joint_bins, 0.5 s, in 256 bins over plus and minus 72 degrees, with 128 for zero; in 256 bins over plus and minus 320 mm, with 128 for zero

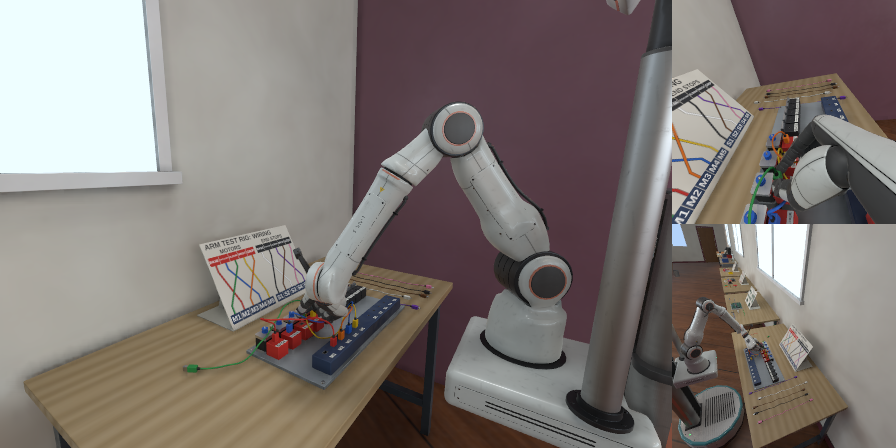R joints -31 28 121 125 -65 42, 621 83 96, 71 -5 -70, -15 -98 -9, 1, tips 20 50 177, 23 82 178, 9 64 89, -14 61 79, -31 59 72. Torso joints 520. Base. Camera 72 791 533, 52 -83 -19, -85 -53 2

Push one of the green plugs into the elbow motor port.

129 130 127 127 130 128 1 128 128 128 128 128 128 128 128 128 128 128 128 128 128 128 128 128 128 128
